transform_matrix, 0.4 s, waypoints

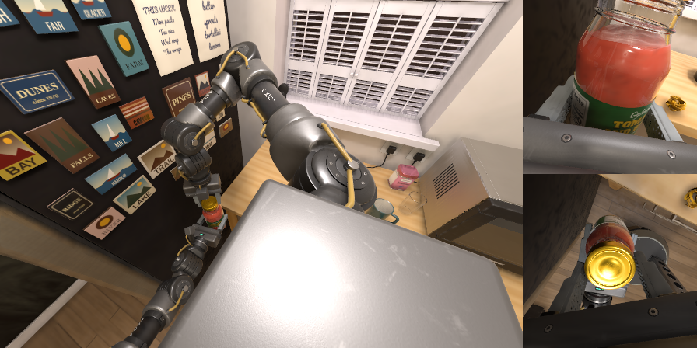R 418 -311 190, 0 0 -100, -80 -60 0, 58. L 419 -319 78, 19 -97 -13, -98 -19 0, 74. Camera 87 -72 730, 30 -61 -73, -90 -44 0
right matrix: 0.602 -0.799 0.000 0.418 -0.799 -0.602 0.004 -0.311 -0.003 -0.003 -1.000 0.190; gripper: 0.058
left matrix: 0.027 -0.981 0.192 0.419 -0.123 -0.194 -0.973 -0.319 0.992 0.002 -0.126 0.078; gripper: 0.074

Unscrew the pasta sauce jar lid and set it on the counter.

right matrix: 0.505 -0.863 0.001 0.402 -0.863 -0.505 0.005 -0.335 -0.003 -0.003 -1.000 0.217; gripper: 0.049
left matrix: 0.025 -0.981 0.192 0.419 -0.120 -0.194 -0.974 -0.319 0.992 0.002 -0.123 0.080; gripper: 0.064
